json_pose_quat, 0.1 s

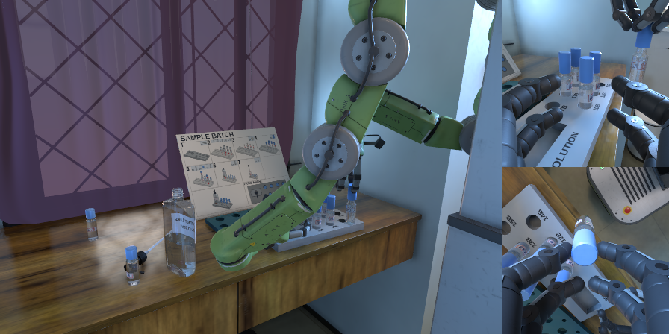R 310 -18 923, 1 -2 -100, -83 56 -2, 19, tips 19 -18 146, 18 17 147, -18 10 144, -18 -9 144. L 346 122 850, 35 -94 0, -94 -35 0, 46, tips 18 31 146, 18 -31 147, -18 -31 146, -18 31 147. Base. Camera -347 646 1206, 85 -47 -25, -48 -88 1
{"right": {"position": [0.310, -0.018, 0.923], "rotation": [0.000, 0.468, -0.884, 0.011], "gripper": 0.019, "thumb": [0.019, -0.018, 0.146], "index": [0.018, 0.017, 0.147], "middle": [-0.018, 0.010, 0.144], "ring": [-0.018, -0.009, 0.144]}, "left": {"position": [0.346, 0.122, 0.850], "rotation": [0.403, 0.581, -0.402, 0.582], "gripper": 0.046, "thumb": [0.018, 0.031, 0.146], "index": [0.018, -0.031, 0.147], "middle": [-0.018, -0.031, 0.146], "ring": [-0.018, 0.031, 0.147]}, "base": [0.000, 0.000, 0.000]}

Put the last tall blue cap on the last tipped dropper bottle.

{"right": {"position": [0.319, 0.019, 0.927], "rotation": [0.001, 0.648, -0.761, 0.005], "gripper": 0.004, "thumb": [0.019, -0.013, 0.144], "index": [0.018, 0.010, 0.144], "middle": [-0.018, 0.013, 0.144], "ring": [-0.018, -0.010, 0.144]}, "left": {"thumb": [0.018, 0.032, 0.146], "ring": [-0.018, 0.030, 0.146]}}
